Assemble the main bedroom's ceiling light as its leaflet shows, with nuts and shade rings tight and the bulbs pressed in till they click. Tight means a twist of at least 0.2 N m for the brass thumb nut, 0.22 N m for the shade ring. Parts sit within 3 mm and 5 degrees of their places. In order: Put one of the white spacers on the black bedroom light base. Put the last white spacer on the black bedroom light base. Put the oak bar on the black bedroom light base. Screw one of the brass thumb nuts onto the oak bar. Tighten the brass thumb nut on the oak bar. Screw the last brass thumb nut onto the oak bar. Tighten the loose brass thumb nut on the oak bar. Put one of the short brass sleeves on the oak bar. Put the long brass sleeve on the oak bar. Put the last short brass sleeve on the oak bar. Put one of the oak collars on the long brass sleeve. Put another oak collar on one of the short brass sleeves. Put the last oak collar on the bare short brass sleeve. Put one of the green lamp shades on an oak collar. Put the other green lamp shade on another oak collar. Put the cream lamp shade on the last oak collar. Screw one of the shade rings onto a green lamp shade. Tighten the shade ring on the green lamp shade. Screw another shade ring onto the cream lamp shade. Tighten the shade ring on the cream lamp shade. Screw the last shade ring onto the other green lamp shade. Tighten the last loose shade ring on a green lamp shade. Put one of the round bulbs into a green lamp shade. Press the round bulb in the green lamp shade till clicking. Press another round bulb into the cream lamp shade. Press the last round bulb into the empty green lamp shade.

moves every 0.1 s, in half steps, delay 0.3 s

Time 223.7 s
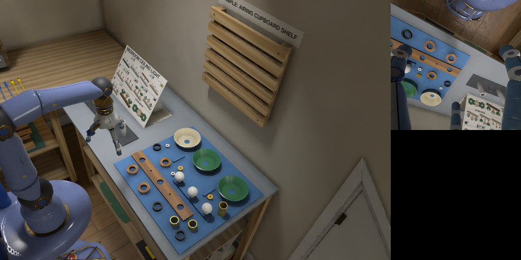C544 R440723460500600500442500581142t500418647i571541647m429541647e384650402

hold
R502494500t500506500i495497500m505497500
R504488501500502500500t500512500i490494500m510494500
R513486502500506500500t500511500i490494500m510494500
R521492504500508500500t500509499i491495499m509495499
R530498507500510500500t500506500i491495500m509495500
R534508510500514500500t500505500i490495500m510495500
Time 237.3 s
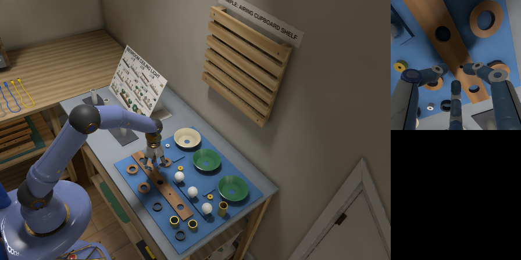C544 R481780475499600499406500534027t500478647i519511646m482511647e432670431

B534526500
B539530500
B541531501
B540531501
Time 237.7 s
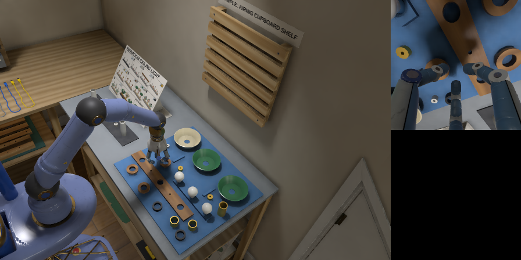C544 R485779486499600499406500534027t500478647i519511646m482511647e434670441

B538530500
B534526500
B529522500
B521516500
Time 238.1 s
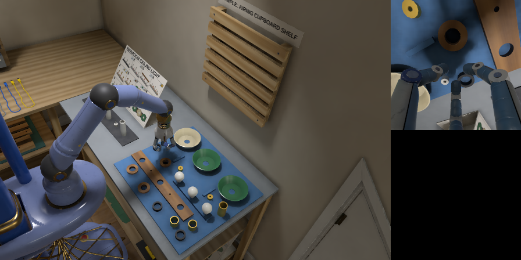C544 R490780504499600499406500534027t500478647i519511646m482511647e441670461

B512510500
hold
hold
hold
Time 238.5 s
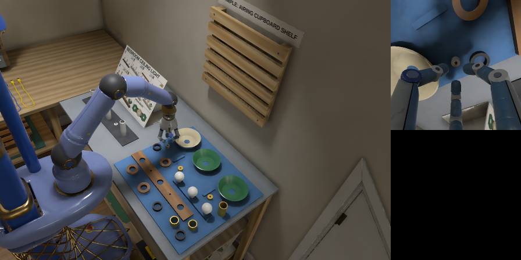C544 R495780520499600499406500534027t500478647i519511646m482511647e445670475

hold
R500514498
R497530494
R499544496
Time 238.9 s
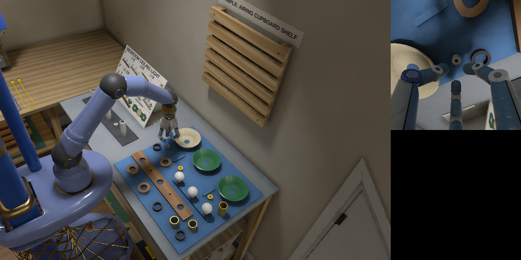C544 R495780520499600499406500534027t500478647i519511646m482511647e445670477

R500548498t500503500i498499500m503498500
R500544500t500505500i496498500m505497500
R500532500t500505500
R498516500t500505500i496498500m505497500
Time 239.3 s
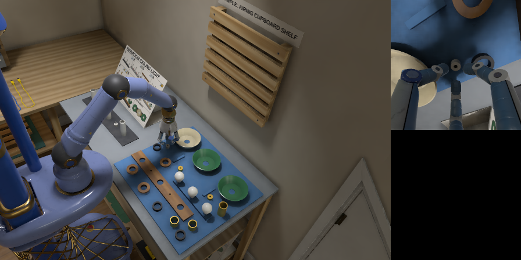C544 R495786520499600499406500534027t500478647i519511646m482511647e447672478

Rt500505500i496498500m505497500
R500500500t500501500i499499500m502499499
Rt500505497i493496496m507495495
R500502500t500510494i487492492m513492491
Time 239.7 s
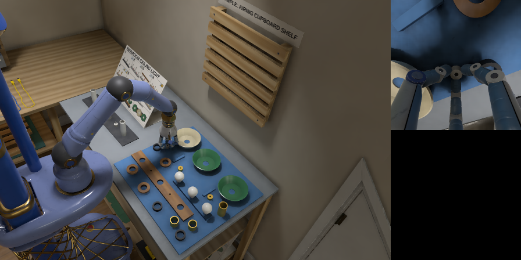C544 R495792520499600499406500534017t500484647i516509647m486508647e450675480

Rt500513493i484491490m517490489
R498496500m516491491
R498480500i486491492m516492491
R495460505
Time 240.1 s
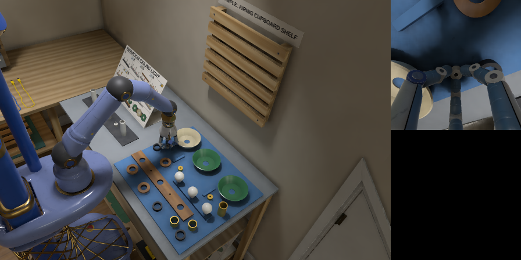C544 R495792520499600499406500534014t500485646i514508646m488507646e450675480

R480442522
R461432540
R441430562500502500500
R426434579
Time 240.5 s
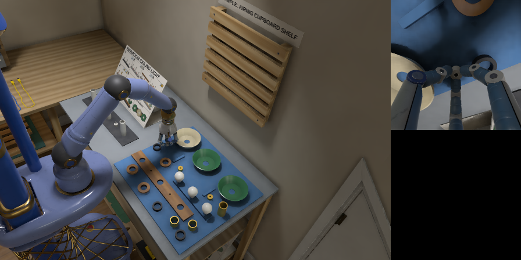C544 R494787520500600499406500534014t500485646i514508645m488507646e448673479

R417444589498502500500
R414452592498502500500
R407458591
R401462588500502502500
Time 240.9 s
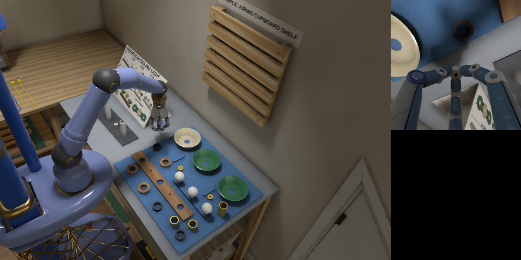C544 R481773535500600499406500535014t500485646i514508645m488507646e439667480

R398468583
R395472579500502500500
R390474574500502500500
R385476569
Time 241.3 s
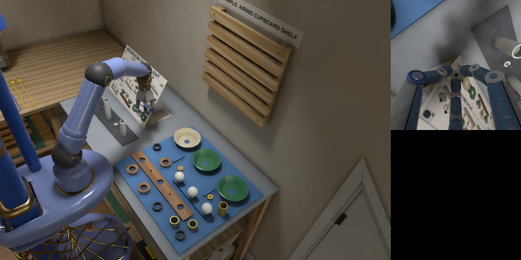C544 R461764554500600499407501536014t500485646i514508645m488507646e430666487

R380480564502502502500
R377486558502504500500
R376492552
R375496548e448518538
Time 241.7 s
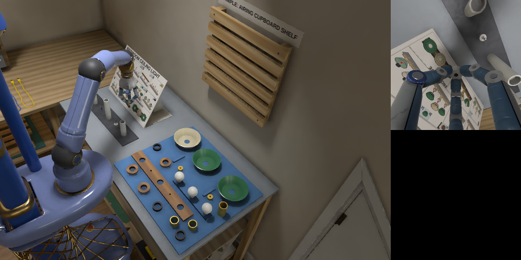C544 R438759569501600498407501538014t500485646i514508645m488507646e422667494

R382504543500502502500e450522538
R393514539
R426528528
R455542519
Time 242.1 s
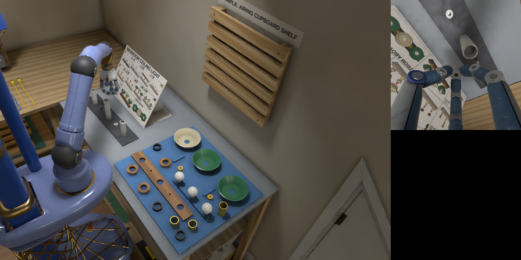C544 R412757580502600499408502539014t500485646i514508645m488507646e413670502

R479562508
R493578503
R500576500
R502558500
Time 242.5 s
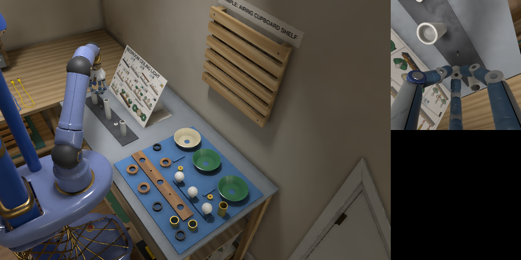C544 R398764586501600499408502540014t500485646i514508645m488507646e406676509

R502532498
hold
R500500500
hold
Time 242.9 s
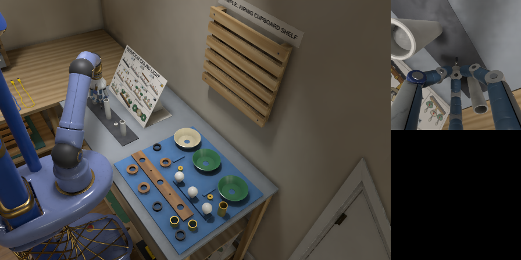C544 R397778586501600499408502540014t500485646i514508645m488507646e406681513

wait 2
R498508500
R496516503
R498518502
R500516500
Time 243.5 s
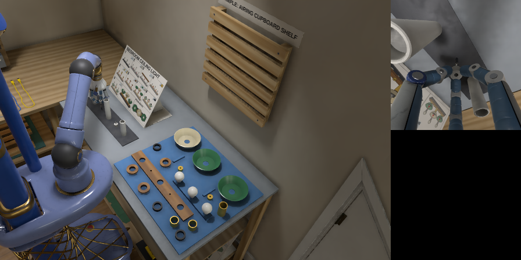C544 R397779586501600499408501540014t500485646i514508645m488507646e406681514

R500516498
R500520500
R500538500
R500552500
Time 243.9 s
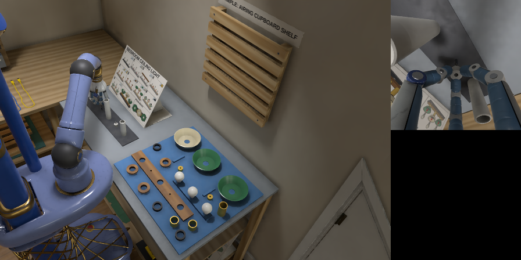C544 R397782587501600499408501540014t500485646i514508645m488507646e406683515

R500544500
R500522500
R500508498502500500500
hold
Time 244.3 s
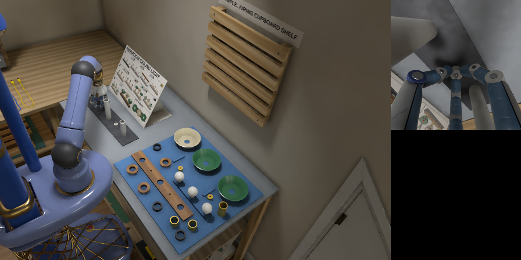C544 R397790587501600499408501540014t500485646i514508645m488507646e406686518

hold
hold
Rt500506497i493495496m508496496
Rt500499500i499500500m501500500
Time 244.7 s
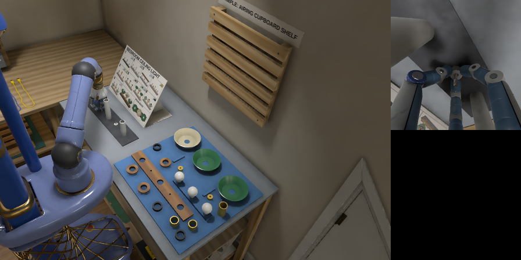C544 R397793587501600500408501540014t500485646i514508645m488507646e406687518

Ri501500500m499500500
Rt500499500i501501500m499501500
Rt500498500i502501500m498501500
Rt500498500
